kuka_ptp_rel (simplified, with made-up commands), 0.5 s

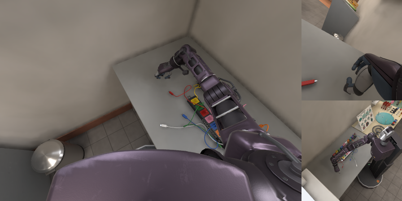R joints 50 19 -44 53 -99 77 102, 551 -71 862, 1 3 -100, -3 100 3, 13, tips 14 22 91, 14 58 92, 5 37 63, -8 34 55, -18 34 48. Torso joints 733. Base. Head 0 63. Camera 115 -2 1434, 45 0 -89, 0 -100 0

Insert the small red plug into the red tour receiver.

PTP_REL {A1 15.93, A2 5.19, A3 -48.16, A4 -3.49, A5 37.64, A6 1.18, A7 -33.37}
GRIP(13.0)
SET_little({little_x 0.8, little_y -1.1, little_z 2.5})
